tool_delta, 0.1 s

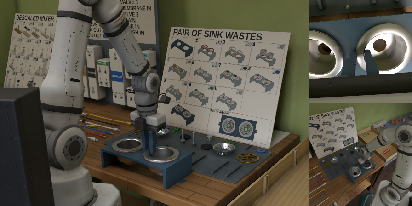R -43 538 1261, 0 100 0, 77 0 -63, 18. Camera 618, -1 29 96, 100 5 0

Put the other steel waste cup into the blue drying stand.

R500500500500500500510
